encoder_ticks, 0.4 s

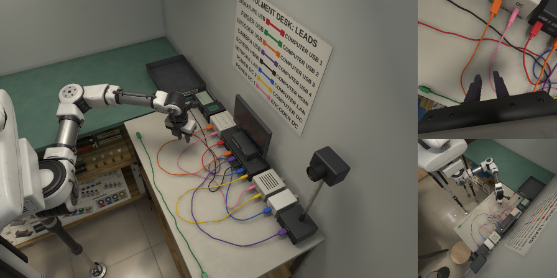R joints -72 102 84 110 -93 -90 -77, 714 153 74, 13 11 -98, 63 -78 0, 27. Torso joints 539. Base. Camera 444 -600 976, 30 59 -75, 89 -45 1
1226,3205,3003,3296,987,1029,1171,27,539,0,0,2048

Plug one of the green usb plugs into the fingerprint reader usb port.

1095,3205,2990,3359,982,1005,1032,27,539,0,0,2048
